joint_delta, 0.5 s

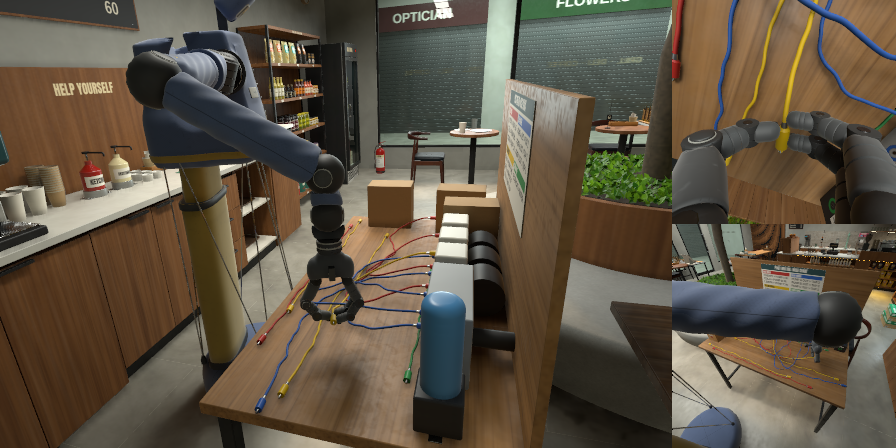R joints 68 89 -99 87 -59 -3 80, 476 -882 82, 0 -7 -100, 99 13 -1, 7, tips 0 -16 157, 15 12 160, -15 15 160. Torso joints 916. Base. Camera 543 -1743 637, -5 94 -34, 100 4 -5

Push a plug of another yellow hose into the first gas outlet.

R518469532510462488273493t500508496i500492496m500491495
